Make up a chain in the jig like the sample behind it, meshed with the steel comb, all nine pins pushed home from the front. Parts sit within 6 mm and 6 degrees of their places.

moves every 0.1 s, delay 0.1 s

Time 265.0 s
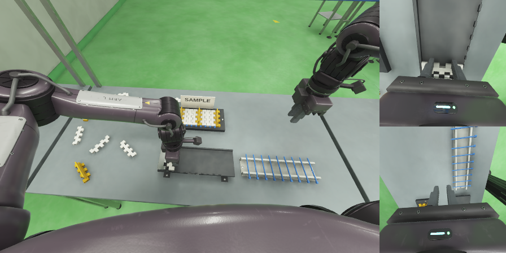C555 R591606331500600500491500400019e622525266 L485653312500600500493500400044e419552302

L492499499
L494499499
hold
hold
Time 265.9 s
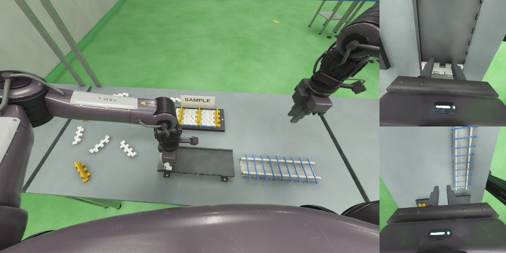C555 R591606331500600500491500400019e622526266 L482653313500600500492500400044e416552301

hold
hold
hold
L499498499
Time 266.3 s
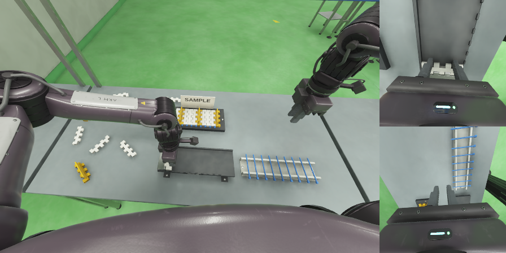C555 R591606331500600500491500400019e622526266 L482653313500600500493500400050e416552301

L499494499
L499488498
L493482497500504500500
L484479497500511500500
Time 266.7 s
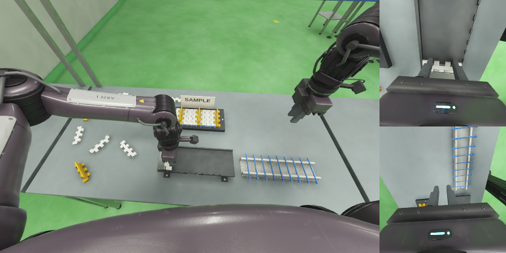C555 R591606331500600500491500400019e622526266 L482649312500600500492500400050e416551300

L469485495500520500500e475483488
L455494493500528500500e465484481
L446499492500534499500e458486473
L442500491500536500500
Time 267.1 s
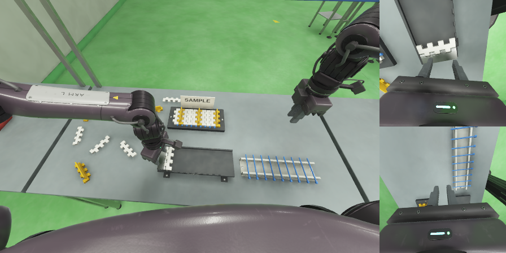C555 R591607331500600500491500400019e621526266 L466645310500600500458500409050e404544295

L442499491500537500500
L443499492500537500500
L443500491500537500500e463502455
L442500491500538500500e468507453
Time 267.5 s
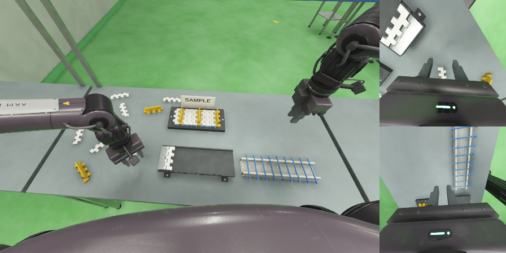C555 R591606331500600500491500400019e622526266 L441645307501600500416501446050e386540278

L442502491500538501500e473511453
L442504491500537501500e477512452
L442507492500537500500e483511456
L442510492500538500500e487512460
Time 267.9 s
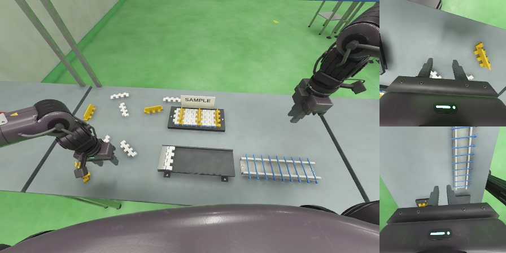C555 R591606331500600500491500400019e622526266 L416646304501600499400501500050e373544256

L442512491500538501500e493509466
L444512491501537501500
L450510493501533500500
L457510493500528500500
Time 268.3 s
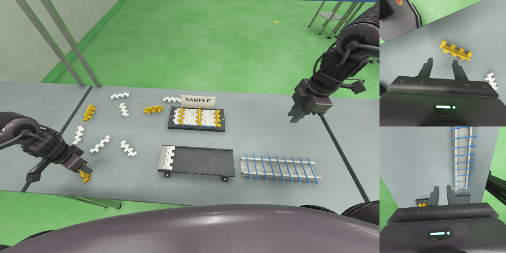C555 R591606332500600500491500400019e622526266 L390651300501600500415501553050e369549239

L472507495500519500500
L486503498500510501500
L495501499500504501500
hold
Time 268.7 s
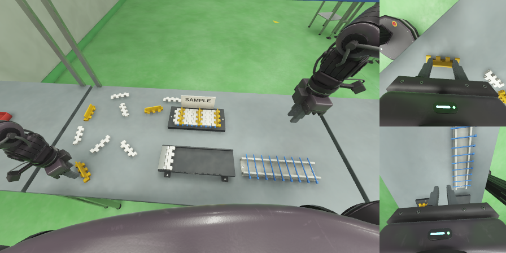C555 R591606332500600500491500400019e622525266 L380654299500600499431501572050e369550235

L501499499
hold
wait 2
L501499499
L502499500
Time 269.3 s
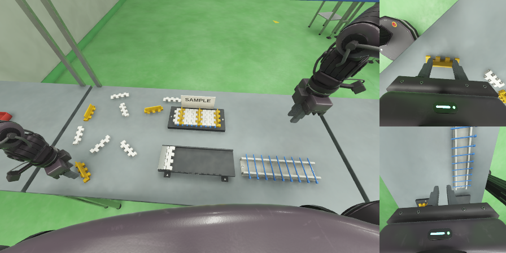C555 R591606332500600500491500400019e622525266 L380654299500600499431501572050e369550235

hold
hold
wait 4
L500502498
L499505498501500500500
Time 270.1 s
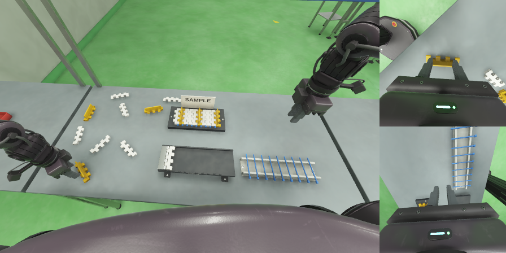C555 R591606332500600500491500400019e622525266 L380654299500600499431501572050e368550235

L499510499
L499515499
L500517499
L501517499
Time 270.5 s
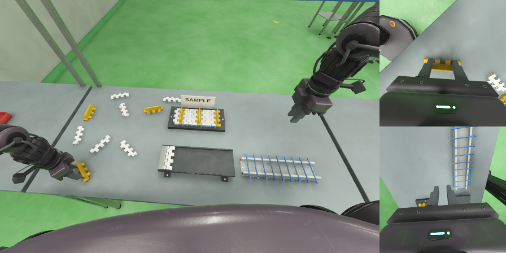C555 R591606332500600500491500400019e622525266 L379660299500600500431500572050e369550237

L500512499
L500506499
L501502499
hold
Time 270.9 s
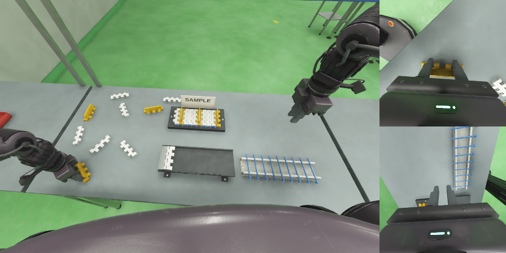C555 R591606332500600500491500400019e622525266 L379665299500600500431500572050e369551239

hold
L500499499500500500484
hold
hold
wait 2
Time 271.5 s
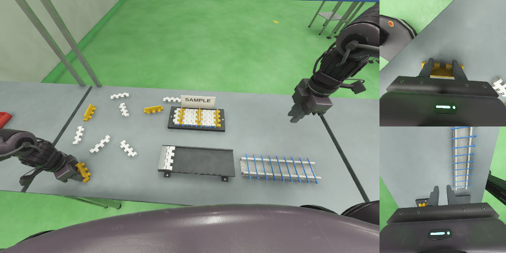C555 R591606332500600500491500400019e622525266 L380665299500600500431500572044e369551240

hold
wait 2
L504497500500498500500
L509494501500495500500
L522488502500487500500
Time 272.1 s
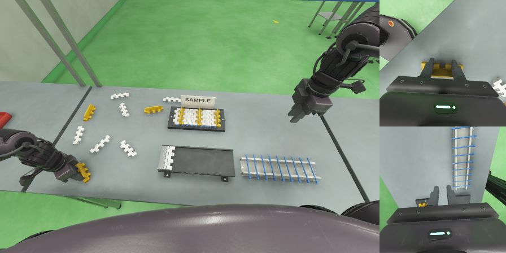C555 R591606332500600500491500400019e622525266 L380664299500600500430500571044e369551240

L536483503501480501500
L547481504500474501500
L554481505500469500500
L556482505500467500500
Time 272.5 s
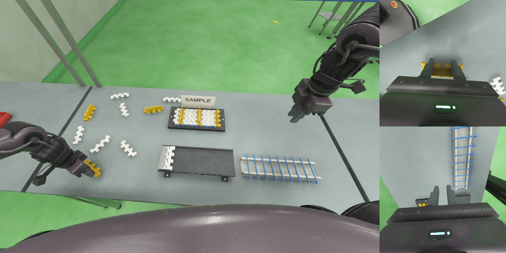C555 R591606332501600500491500400019e622526266 L395658301499600500412499548044e369550242

L556481505500467501500
L556481505500466501500
L556482505500466500500
L556487505500467500500
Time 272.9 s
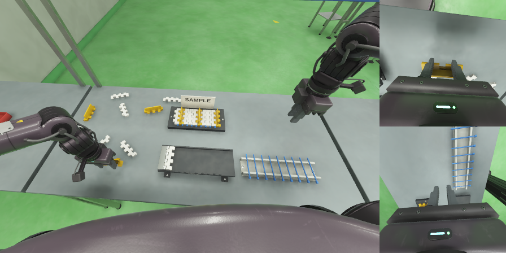C555 R591606332501600499491500400019e622525266 L419650303498600500400498500044e373550257

L556492505500466500500
L556496505500466500500e536498551
L556498505499467500500e543489552
L556499506499467501500e546493547
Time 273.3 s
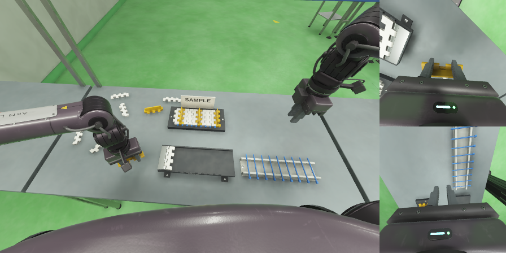C555 R591606331500600500491500400019e622526266 L445646306498600499413497451044e385550278

Re498498503 L556499505500466501500e548495540
Re497498503 L556499504500466500500e548499533
L555499505500467500500e549500527
L552500504500469500500e546500523
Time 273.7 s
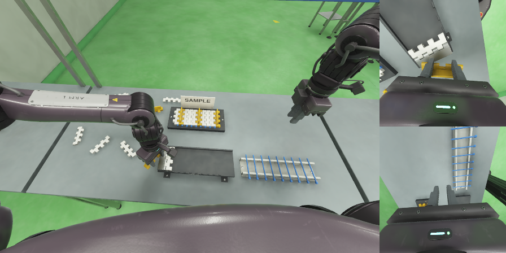C555 R591607331500600499491499400019e622525266 L470646309497600496448496415044e406548296

Re497497503 L547500504500472499500e544498516
L534504503500479499500e534498510
L520508502500487500500e523503506
L509509500500493500500e512506504
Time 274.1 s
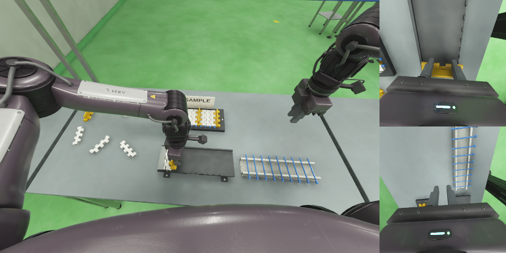C555 R591606331500600500491500400019e621525266 L490647311499600495487495401044e424547303

L501508499
hold
L499501499
hold
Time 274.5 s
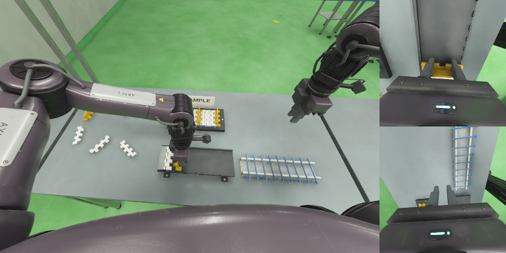C555 R591606331500600500491500400019e621525266 L492650311499600495493495400044e427549304

hold
hold
hold
L498499499
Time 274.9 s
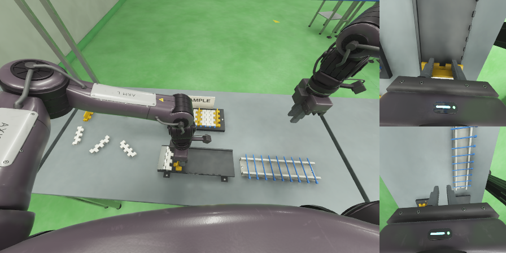C555 R591606331500600500491500400019e621525265 L493650311499600495493495400044e427549304

L497499499
hold
hold
hold
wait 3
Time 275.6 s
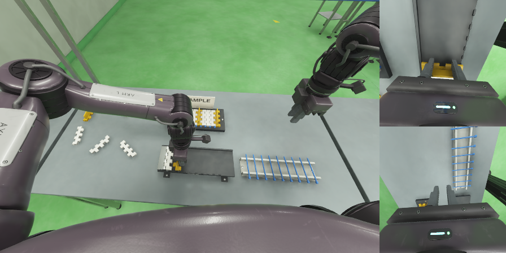C555 R591606331500600500491500400019e621525266 L492650311499600495493495400044e427549304

L499500499
L499502500
L499503501
L498503501
L498504500502500499500
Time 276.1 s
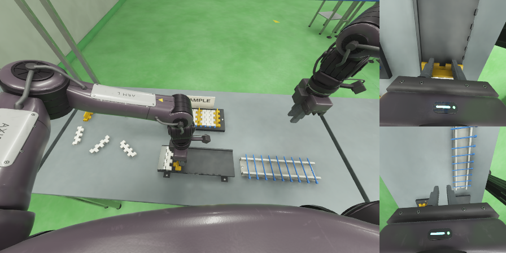C555 R591606331500600500491500400019e621525266 L492651312499600495493495400044e427549304

L498504499504500499500
L497502499504500500500
L496501499
L494500500
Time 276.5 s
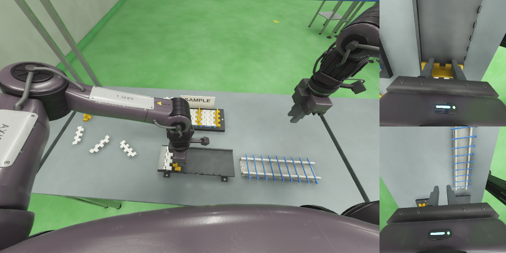C555 R591606331500600500491500400019e621525266 L491653312500600499493499400044e426550304

L492500500
L492499499
L494499499
hold
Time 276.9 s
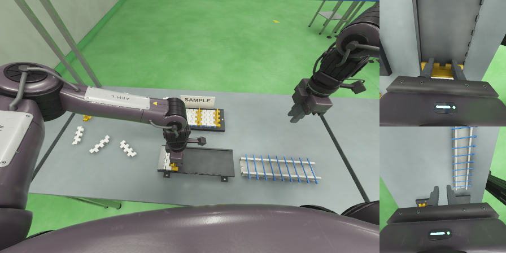C555 R591606331500600500491500400019e621525266 L488653312500600499493499400044e424550303

hold
hold
hold
L499499499500500500510
L499499499500500500506
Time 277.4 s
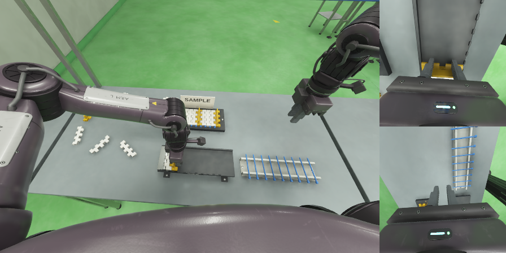C555 R591606331500600500491500400019e621525266 L488653312500600499493499400044e423550303

hold
hold
hold
L499500499
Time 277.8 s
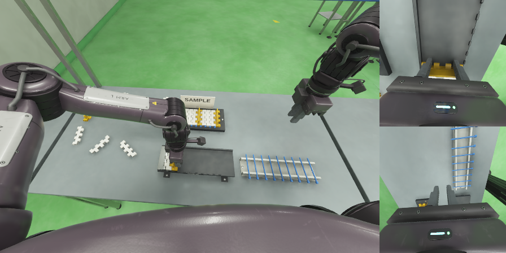C555 R591606331500600500491500400019e621525266 L488653312500600499493499400054e424550303

L499499499
L499495499
L500489499
L500479499
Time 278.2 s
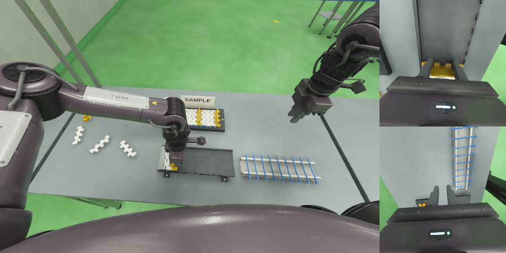C555 R591606331500600500491500400019e621525266 L488652312500600499493499400050e423549303

L498471499
L491472501501496500500e489482496
L481478505500492500500
L468487510500487500500
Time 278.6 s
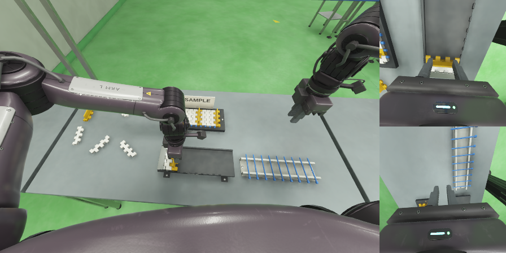C555 R591606331500600499491500400019e621525266 L487642313500600500495500400050e420543302

L456495513500482500500
L448499515500479500500
L446501515500478500500e464499479
L447504515500477500500
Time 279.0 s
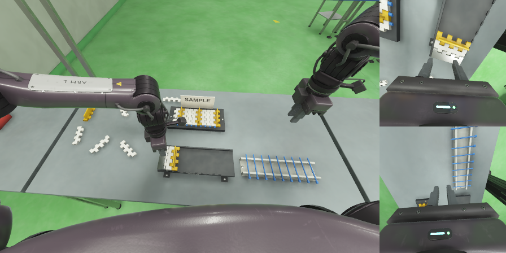C555 R591606331500600500491500400019e621525266 L469638319500600500521500402050e405542295

L448509516500477500500
L447517516501478500500
L448524516501479500500
L453526514500481500500e488511489
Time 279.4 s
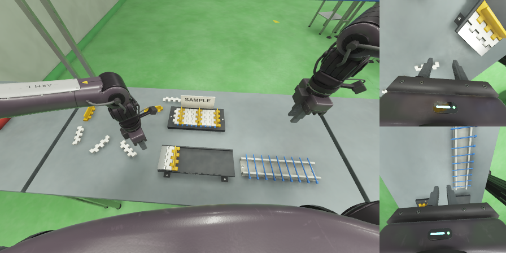C555 R591606331500600500491500400019e622525266 L446643326500600500553500415050e392544285

L461524511500484500500e494509494
L475516506501490500500
L488508502501495500500
L496503500
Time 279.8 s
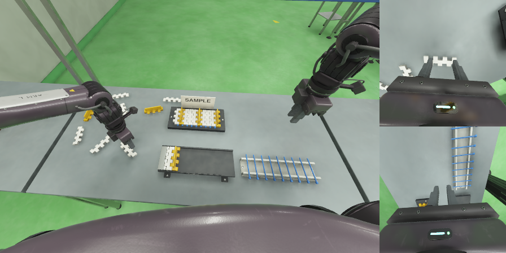C555 R591607331500600500491500400019e622525265 L430653331501600500572500430050e388549281

hold
hold
hold
hold
hold
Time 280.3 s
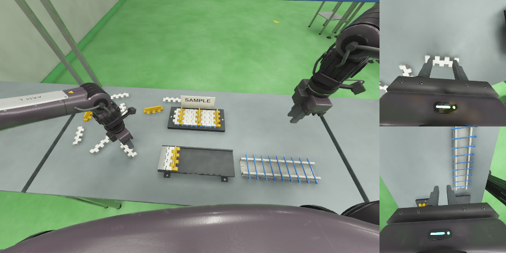C555 R591607331500600500491500400019e622525265 L428654332500600500573500431050e387549280

L500499499
L501499499
hold
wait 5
L499502500
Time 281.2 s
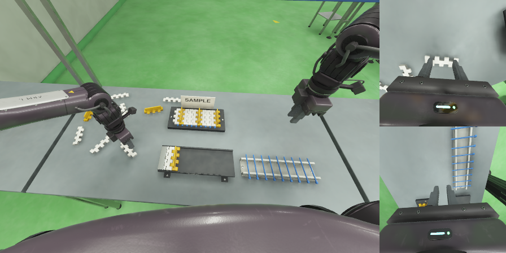C555 R591607331500600500491500400019e622525266 L429654332500600500573500431050e387549281

L498505500499499501500
L498511499
L499516499
L499518499
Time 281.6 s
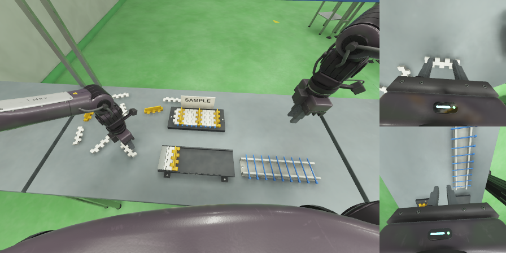C555 R591607331500600500491500400019e622525266 L428658332499600499573500432050e388551282

L500516499
L500512499
L500507499
hold
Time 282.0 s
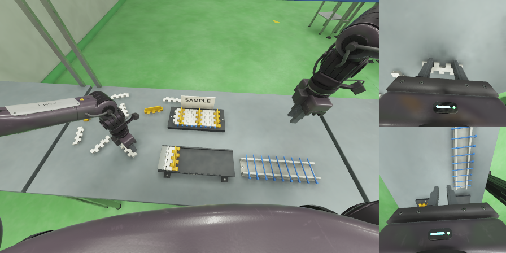C555 R591607331500600500491500400019e622525265 L428665332500600499573500432050e390554283

hold
L499499499501500500484
hold
L499499499500500500500
